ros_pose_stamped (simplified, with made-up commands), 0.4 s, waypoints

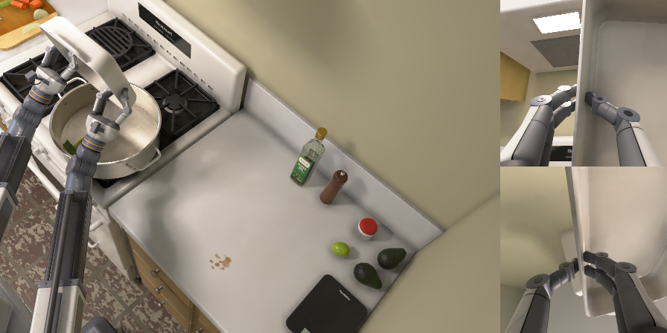R 661 370 364, 79 20 58, -29 95 7, 0, tips 0 -10 145, 12 6 145, -12 6 145. L 646 572 385, 78 6 62, 14 -99 -9, 0, tips 0 9 144, 12 -8 146, -12 -7 146. Camera 255 -333 1272, 46 27 -84, 68 -72 14
right_pose: {position: {x: 0.6605, y: 0.3702, z: 0.3640}, orientation: {x: -0.036, y: 0.457, z: 0.148, w: 0.876}}
right_gripper: {position: 0.0000}
right_thumb: {thumb_x: 0.0000, thumb_y: -0.0104, thumb_z: 0.1448}
right_index: {index_x: 0.0115, index_y: 0.0058, index_z: 0.1448}
right_middle: {middle_x: -0.0115, middle_y: 0.0059, middle_z: 0.1450}
left_pose: {position: {x: 0.6459, y: 0.5723, z: 0.3849}, orientation: {x: -0.435, y: 0.009, z: -0.897, w: 0.084}}
left_gripper: {position: 0.0000}
left_thumb: {thumb_x: 0.0000, thumb_y: 0.0086, thumb_z: 0.1443}
left_index: {index_x: 0.0115, index_y: -0.0080, index_z: 0.1464}
left_middle: {middle_x: -0.0115, middle_y: -0.0071, middle_z: 0.1456}

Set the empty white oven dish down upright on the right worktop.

right_pose: {position: {x: 0.6952, y: 0.3479, z: 0.3540}, orientation: {x: -0.021, y: 0.581, z: 0.149, w: 0.800}}
right_thumb: {thumb_x: 0.0000, thumb_y: 0.0131, thumb_z: 0.1311}
right_index: {index_x: 0.0115, index_y: -0.0023, index_z: 0.1418}
right_middle: {middle_x: -0.0115, middle_y: -0.0053, middle_z: 0.1400}
left_pose: {position: {x: 0.6875, y: 0.5426, z: 0.3749}, orientation: {x: -0.559, y: 0.025, z: -0.826, w: 0.072}}
left_thumb: {thumb_x: 0.0000, thumb_y: -0.0084, thumb_z: 0.1353}
left_index: {index_x: 0.0115, index_y: 0.0109, index_z: 0.1365}
left_middle: {middle_x: -0.0115, middle_y: 0.0077, middle_z: 0.1387}
